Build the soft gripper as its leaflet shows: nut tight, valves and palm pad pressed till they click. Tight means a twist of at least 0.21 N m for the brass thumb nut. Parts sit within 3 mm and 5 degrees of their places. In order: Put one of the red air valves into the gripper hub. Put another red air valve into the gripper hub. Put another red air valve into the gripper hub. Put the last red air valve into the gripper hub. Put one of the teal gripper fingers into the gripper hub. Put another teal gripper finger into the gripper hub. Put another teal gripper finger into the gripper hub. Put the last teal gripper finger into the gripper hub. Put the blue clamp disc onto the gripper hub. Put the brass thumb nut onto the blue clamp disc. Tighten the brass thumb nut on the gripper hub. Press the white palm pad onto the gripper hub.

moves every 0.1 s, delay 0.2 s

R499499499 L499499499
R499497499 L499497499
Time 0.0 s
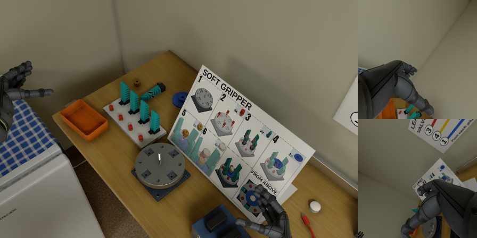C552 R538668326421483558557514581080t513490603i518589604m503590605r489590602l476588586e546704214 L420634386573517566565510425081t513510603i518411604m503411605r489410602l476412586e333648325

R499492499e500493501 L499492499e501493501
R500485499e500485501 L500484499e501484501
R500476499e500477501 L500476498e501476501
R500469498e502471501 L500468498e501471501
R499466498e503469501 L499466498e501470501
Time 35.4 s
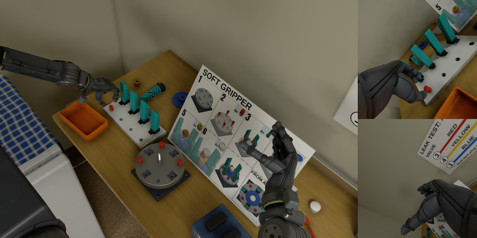C552 R540635347446483582581514557080t513490603i518589604m503590605r489590602l476588586e509671239 L437730454505600503415506448028t513481604i520440606m505440605r491467556l482468550e358644420

L500524501
L500524500
L499517499
L499509499
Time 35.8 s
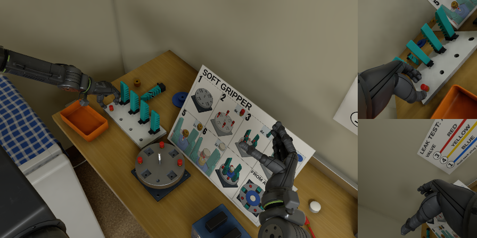C552 R540635347446483582581514557080t513490603i518589604m503590605r489590602l476588586e509671239 L437735455505600503414506449028t513481604i520440606m505440605r491467556l482468550e360646420

hold
hold
hold
hold
L500500499t500496500i500507499m500505500
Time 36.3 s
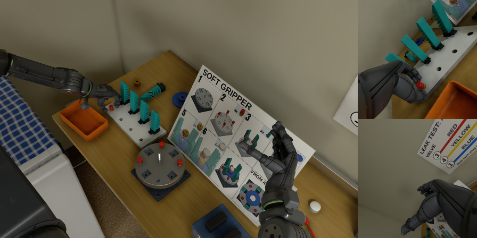C552 R540635347446483582581514557080t513490603i518589604m503590605r489590602l476588586e509671239 L437739455505600503414506449028t513481604i520440606m505440605r491467556l482468550e361649420

L500501499
Lt500496500i500507500m500505500
Lt500497500i500505500m500505500
Lt500497500i500505500m500505500
Lt499497500i500506500m500505500
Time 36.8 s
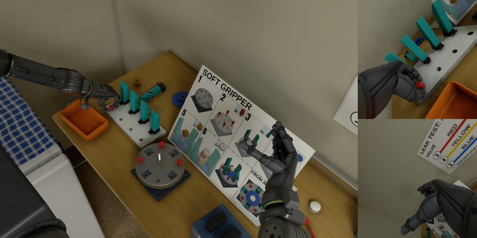C552 R540635347446483582581514557080t513490603i518589604m503590605r489590602l476588586e509671239 L437739455505600503414506449018t513477604i520447605m505446605r491467556l482468550e361649420

Lt499496500m500505500
L499498499t500496500
L499490499t501497499i500502499m500501499r500500499
L500481495t501491497i499505498m500503498r500500498l500499498
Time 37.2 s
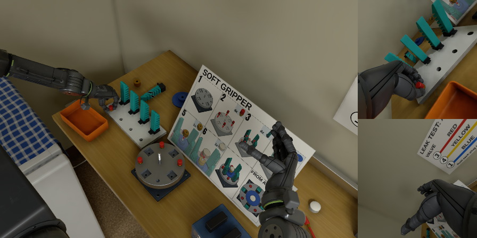C552 R540635347446483582581514557080t513490603i518589604m503590605r489590602l476588586e509671239 L437739455505600503414506449010t512475605i520452606m505451606r491467556l482468550e361649420

L503473483t502485495i498508497m499506497r500500497l501500498
L506469469t502485495i498508497m499507497l501500498
L511469454t502485495r500500497l501499498
L515470445i499509496m500507496l501500498
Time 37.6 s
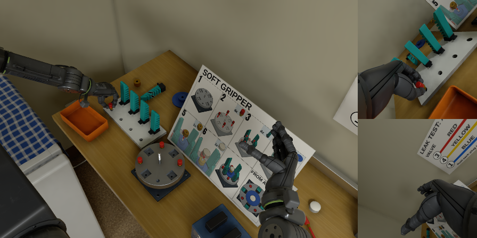C552 R540635347446483582581514557080t513490603i518589604m503590605r489590602l476588586e509671239 L438734453505600503414506449008t513473604i520453606m505452605r491467554l482467548e359647420

L519472440r500500498l500500498
L522475437m500506497r500500498l500500498
L524477437t502485494r500500498e511507502
L526479437e518509504
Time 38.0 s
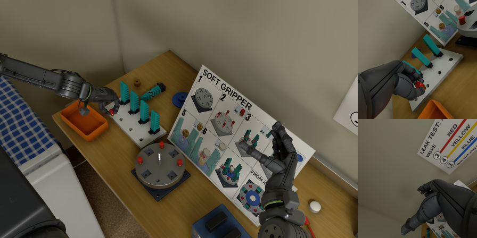C552 R540635347446483582581514557080t513490603i518589604m503590605r489590602l476588586e509671239 L443724436505600504414506449007t513473604i520454605m505453605r492467551l482467546e355646418

L528480437r500499498l500499498
L530482437
L532483438
L534485439
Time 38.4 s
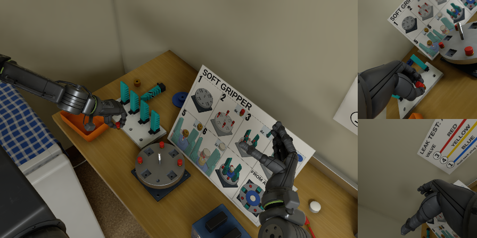C552 R540635347446483582581514557080t513490603i518589604m503590605r489590602l476588586e509671239 L452718417505600504414506449007t513472603i521453605m505452605r492466549l482466544e359648419

L536487440t502485495r500499499l500499499e555526499
L538489441e561526496
L540492442e565526491
L542496443e567526485
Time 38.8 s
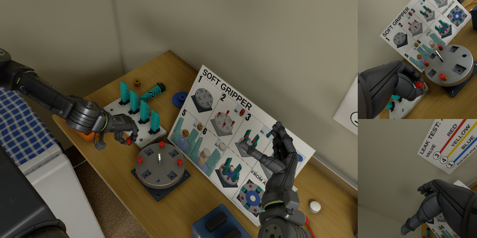C552 R540635347446483582581515557080t513490603i518589604m503590605r489590602l476588586e509671239 L461714400505600503414506449007t513472603i521453605m505452605r492466548l482465543e372656420

L543504446e569520482
L541511451r500499499e570507482
L531519464e554502485
L520522477e534503488
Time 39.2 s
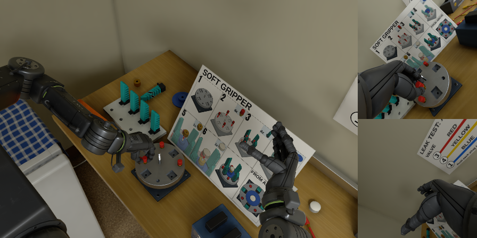C552 R540636347446483582581515557080t513490603i518589604m503590605r489590602l476588586e509671239 L477713380505600503414505449007t513472603i521453605m505452605r492465547l482465542e393664417

L509518489
hold
hold
L498501500
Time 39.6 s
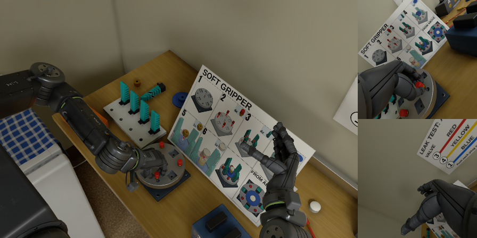C552 R541636347446483582581515557080t513490603i518589604m503590605r489590602l476588586e509671239 L484720373505600503414506449007t513472604i521453605m505452605r492464547l482465542e407666412

hold
hold
hold
hold
hold
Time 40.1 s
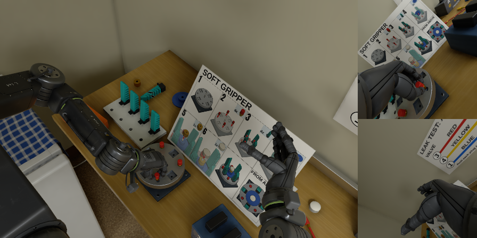C552 R541636347446483582581514557080t513490603i518589604m503590605r489590602l476588586e509671239 L484720373505600503414506449007t513472604i521453605m505452605r492464547l482465542e407666412

L498499501
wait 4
L499501500500500499500
L499504500t503485495i497509496
L499506500499500498500
L499506500
